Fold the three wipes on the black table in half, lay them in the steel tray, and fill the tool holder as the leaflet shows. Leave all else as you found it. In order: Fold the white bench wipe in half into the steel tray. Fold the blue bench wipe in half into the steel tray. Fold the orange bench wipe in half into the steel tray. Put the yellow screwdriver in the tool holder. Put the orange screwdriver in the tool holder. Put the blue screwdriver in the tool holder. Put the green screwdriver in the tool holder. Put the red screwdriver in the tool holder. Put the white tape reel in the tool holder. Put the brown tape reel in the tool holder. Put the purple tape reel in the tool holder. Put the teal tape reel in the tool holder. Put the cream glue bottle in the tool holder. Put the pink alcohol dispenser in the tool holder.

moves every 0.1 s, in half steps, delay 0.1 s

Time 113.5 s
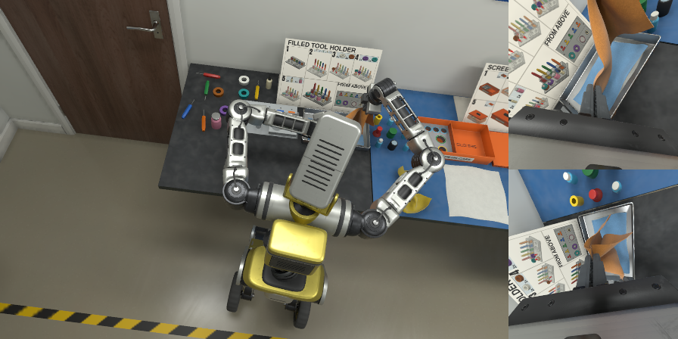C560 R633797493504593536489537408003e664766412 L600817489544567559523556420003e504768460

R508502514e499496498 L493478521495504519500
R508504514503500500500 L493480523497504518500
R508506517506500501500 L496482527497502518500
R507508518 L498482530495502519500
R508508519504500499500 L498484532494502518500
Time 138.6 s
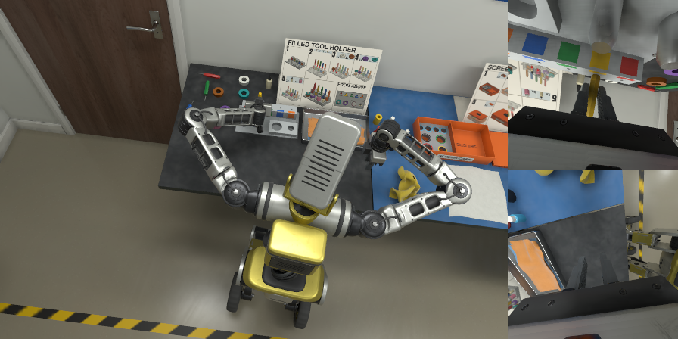C560 R628805431500600500488500401025e681769386 L527829524509556582401499512017e464770448

L500502500498500501511
hold
hold
hold
hold
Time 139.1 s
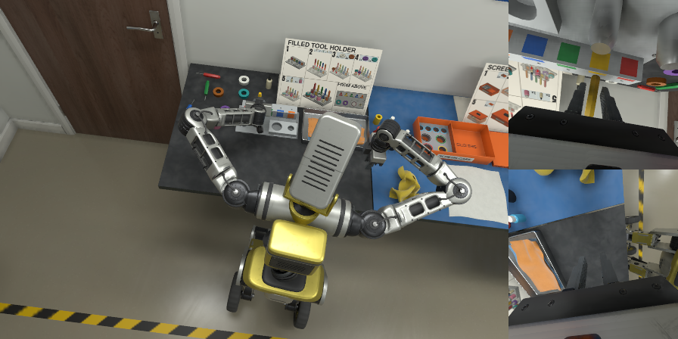C560 R628805431500600500488500401025e681769386 L527829524509557582401499512028e464770448

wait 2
L500498497
L499494493
L498488488
L496482483
L497478477
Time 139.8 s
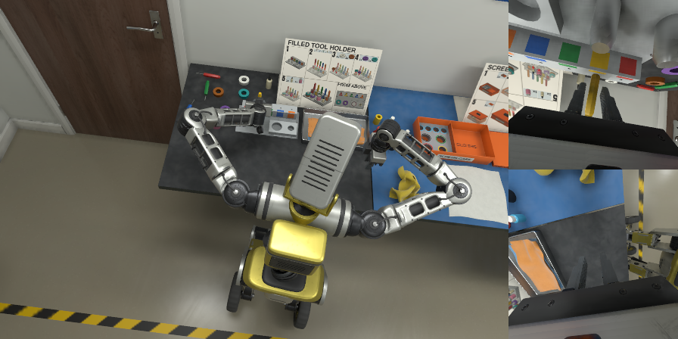C560 R628805431500600500488500401025e681769386 L527827522509557582401499512028e462769447

L497476474500498497506
L497478477498494491500
L497480480497492487496
L493486485496488483500e488492489
L493488488495482478500e491496492
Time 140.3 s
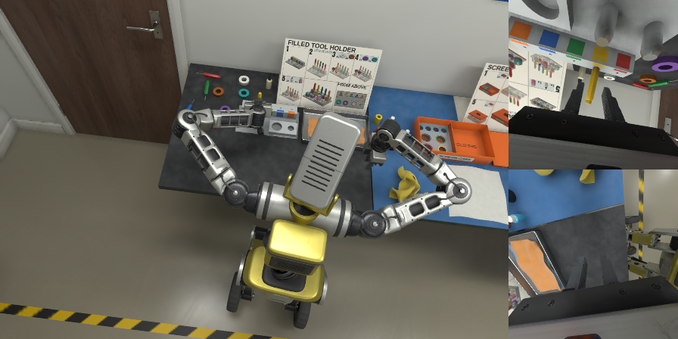C560 R628805431500600500488500401025e681769386 L526821516509557582400507507030e458767443

L492492491493480475500
L492494493493480472500
L494494492493480472500
L494492492493480472500
L494492492493480472500
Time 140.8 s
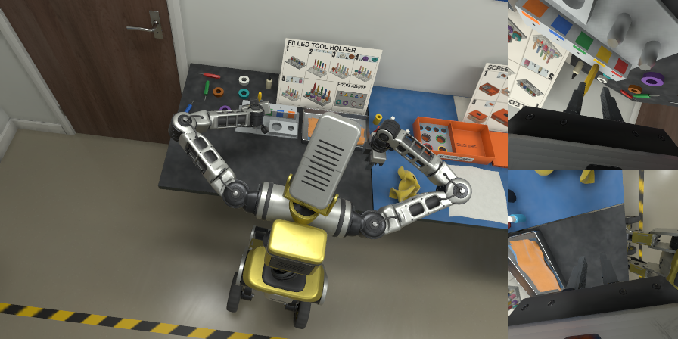C560 R628805431500600500488500401025e681769386 L524819513509560580406531487030e455769441

L494492492494480474500
L494492492494480474500
L494492492493480472500
L494492492493480472500
L492494493493480472500
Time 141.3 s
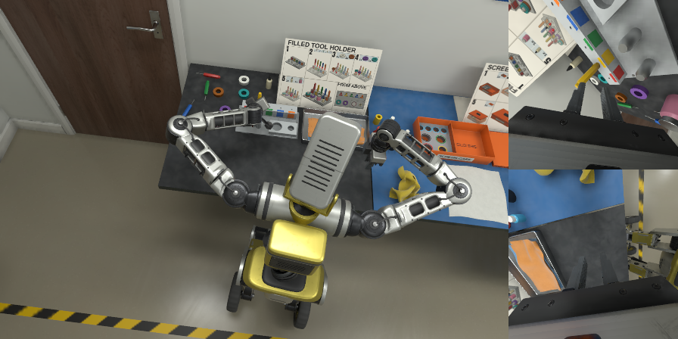C560 R628805431500600500488500401025e681769386 L522817511509562578422553467030e452770439

L494492492493480472500
L494492492493480472500e492496491
L494492492493480472500e492498491
L494492492494480474500
L494494492494478474500
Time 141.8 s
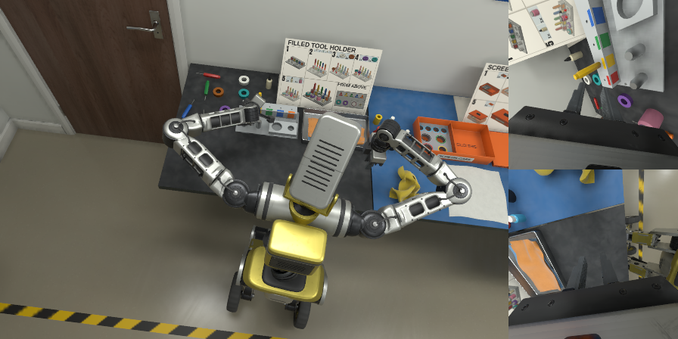C560 R628805431500600500488500401025e681769386 L521815509512564576446568450030e449771436

L492492493493478472500
L495492494493480472500
L495492494494482474500
L495492494495484478500
L495496494496488483500
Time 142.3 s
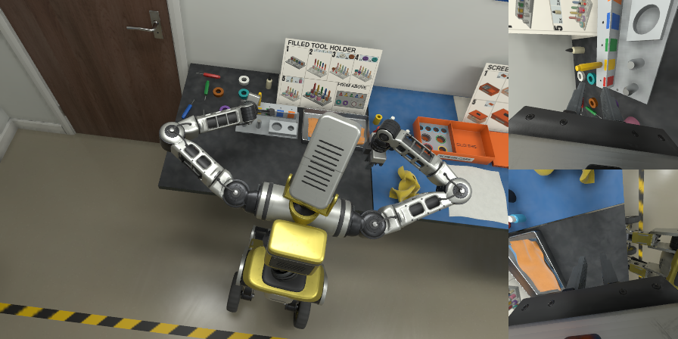C560 R628805431500600500488500401025e681769386 L519812507514566574476575438030e447773434

L497498497497492487500
L499498498499494493500
hold
hold
L500500500500500500500
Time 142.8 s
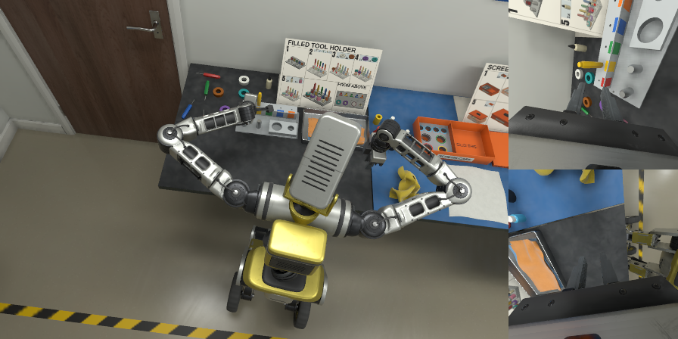C560 R628805431500600500488500401025e681769386 L518812506515565574486576436030e446773433

hold
B500500501
B500500510
B500500525
L497500500 B500500541
R498500501 B500500554
L497500500 B500500563
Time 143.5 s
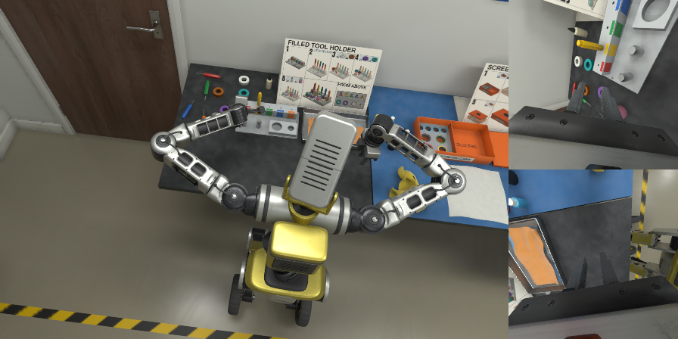C560 R619805439500600500500500400025e677769400 L502812501506565575494576435030e438774420

R498500501 B500500565
B500500562
B500500555
B500500543
R502500499 B500500527
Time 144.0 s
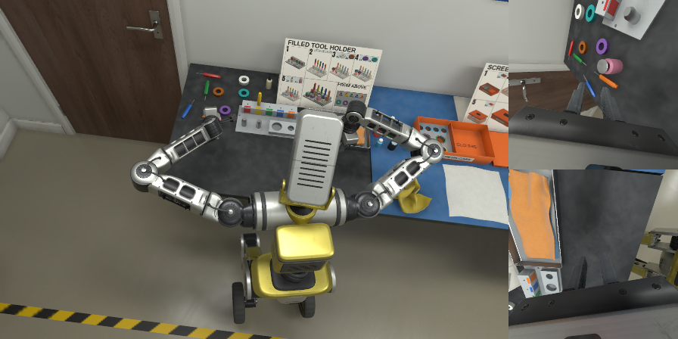C560 R600805452500600500522500402025e665769427 L472812486489565575508576435030e428774392

L501500502
L504500502
R502500499
hold
hold
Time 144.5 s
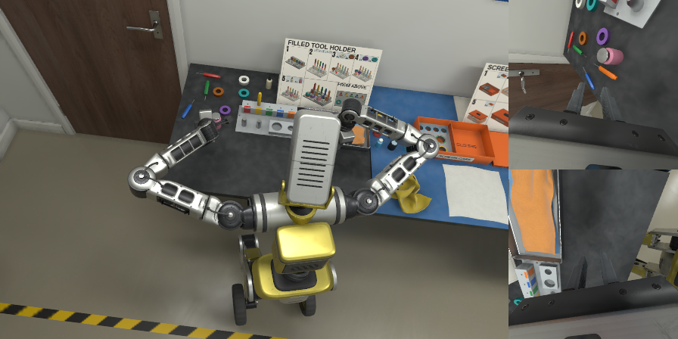C560 R599805452500600500524500403025e665769428 L471812485488565575509576435030e428774391

hold
R503500497 L500502500500498497503
R506500495 L500502503501496494500
R510500490500502500500 L498504504500490490497
R514500486500504500500 L498506507500486484500
R519500482500504500500 L496508508501482479500
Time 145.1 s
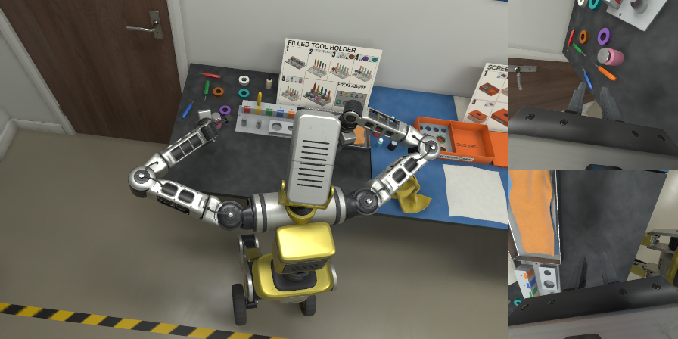C560 R601805450500600500522500402025e666770426 L470813486488566574519575436028e428774392

R522500480500504500500 L496512508501478476500
R524500478500504500500 L498512510500476474500
R525500477500504500500 L496512511500476474500
R524500476500504500500 L496512511500476474500
R524500476500504500500 L498512510502476473500
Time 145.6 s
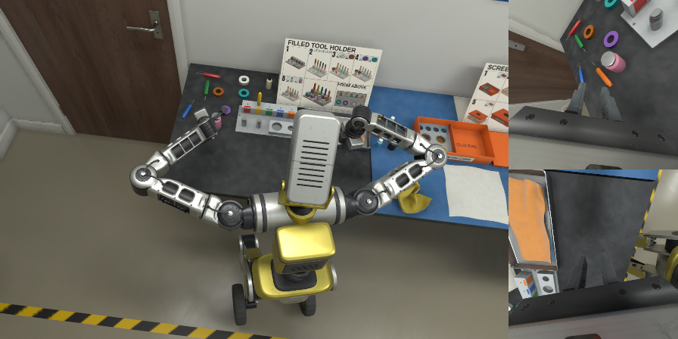C560 R608805444500600500518500402025e672772418 L469816488488569571550566444028e429775394

R525500477499504498500 L498512510502476473500
R525500477499504498500 L495512509502476473500
R524500476500504500500 L496512511502476473500
R524500476500504500500 L496512511500476474500
R525500477500504500500 L498512510500476474500
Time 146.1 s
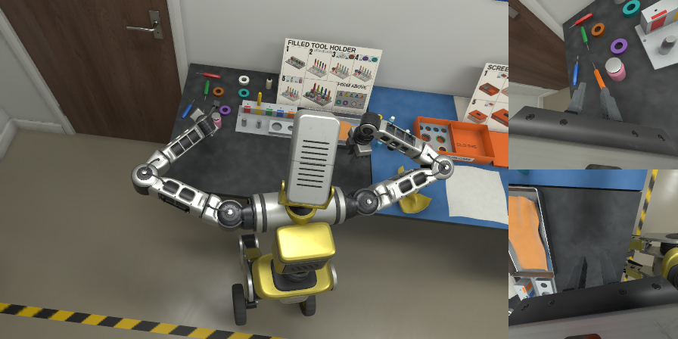C560 R614805437500600500515500401025e677775410 L468819491490571569577550460028e430778396

R525500477500504500500 L498512510502476473500e503502507
R525500477499504498500 L498512510502476473500e503502507
R525500477499504498500 L496512511500476474500e502502506
R522500477500504500500 L496512511500478474500
R522500477500504500500 L498510510502476473500
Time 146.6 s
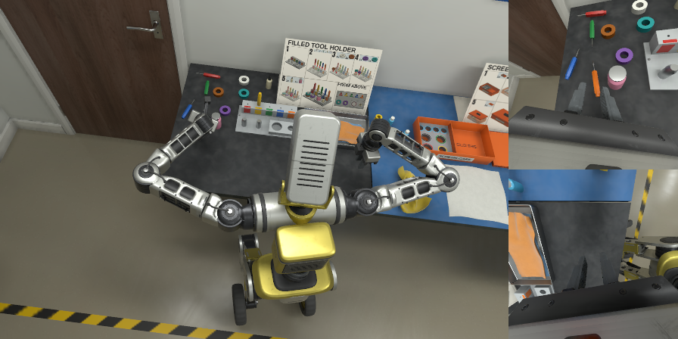C560 R621805431500600501511501401025e680778400 L467823494492573568594528480028e430779398

R525500477498504501500 L498510510502476473500
R525500477498504501500 L496514511500478474500
R522500480500504500500 L497516513500478477500
R519500482499504498500 L498518514501480479500
R514500486 L498526517500486484500
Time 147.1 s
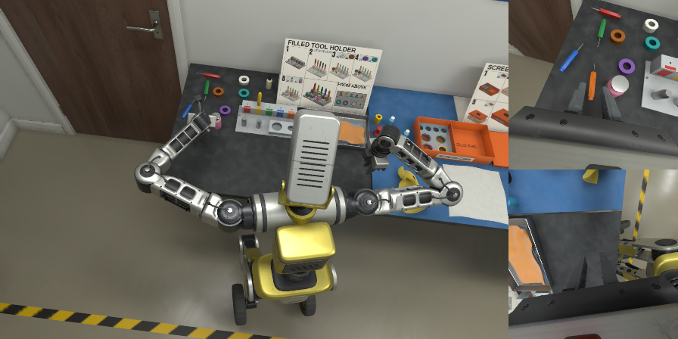C560 R628805425500600500507500400025e682782390 L467827497495574567600505502028e431781400

R510500490500502500500 L498534520500492490500
L498540522501496494500
R502500499 L499542524
L498538522
L499530518
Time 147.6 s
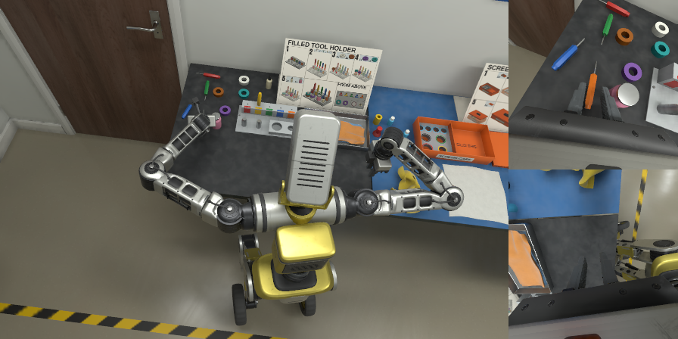C560 R629805424500600500506500400025e683783388 L466837504496575567600500506028e434785405

L499522511
L501512507
L500506503
hold
hold
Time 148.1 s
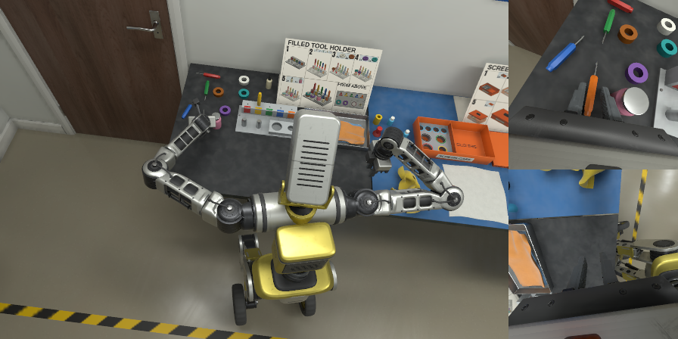C560 R629805424500600500506500400025e683783388 L466841505496574567600500506028e435787406

hold
L498502501
L500508503
L501516507e506498511
L499520508
L501516507
L501514504
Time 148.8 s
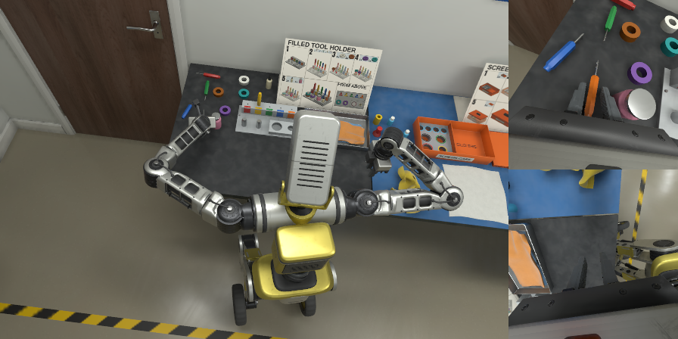C560 R629805424500600500506500400025e683784389 L466844507496575567600500506028e436787408

L498510501
L499508498
hold
L500500500
hold
